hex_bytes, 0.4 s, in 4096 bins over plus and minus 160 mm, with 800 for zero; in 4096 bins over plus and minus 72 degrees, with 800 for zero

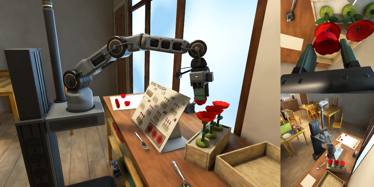R 257 201 646, 16 98 -11, 58 0 82, 52. Base. Camera 500, 0 28 96, 100 0 0

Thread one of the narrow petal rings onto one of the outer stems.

7038029658008008008C3800800800
